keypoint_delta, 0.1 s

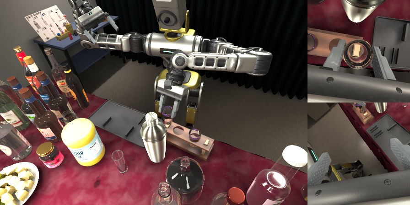R -250 330 823, 59 58 -56, -77 20 -60, 110. L 5 538 516, -26 90 -36, -81 0 58, 48. Base. Camera 694, -6 68 73, 100 9 0

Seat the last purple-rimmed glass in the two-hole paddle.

R500500500 L530508481509500491506500504 B500500500
